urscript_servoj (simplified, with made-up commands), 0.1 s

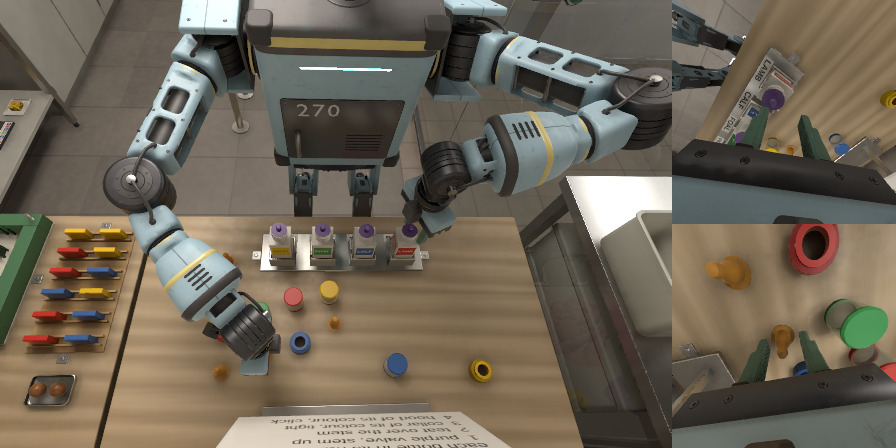R joints 88 24 -99 68 -95 75 -44, 544 -172 32, 0 -1 -100, -100 0 0, 42. L joints 120 41 -112 130 97 -74 18, 321 159 190, 0 1 -100, 92 40 0, 42. Torso joints 512. Base. Camera 678 -50 863, -48 5 -88, 2 100 4
right: servoj([1.5272, 0.4172, -1.7228, 1.1889, -1.6598, 1.3009, -0.7686])
right: rq_move(158)
left: servoj([2.0942, 0.7154, -1.9634, 2.2663, 1.6976, -1.2920, 0.3185])
left: rq_move(158)
set_torso([0.512])
set_base([0.000, 0.000, 0.0000])

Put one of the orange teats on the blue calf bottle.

right: servoj([1.5076, 0.4073, -1.7270, 1.1664, -1.6695, 1.2799, -0.7763])
left: servoj([2.0529, 0.6896, -1.9684, 2.1356, 1.6916, -1.2893, 0.3320])
set_base([0.000, 0.000, -0.0001])
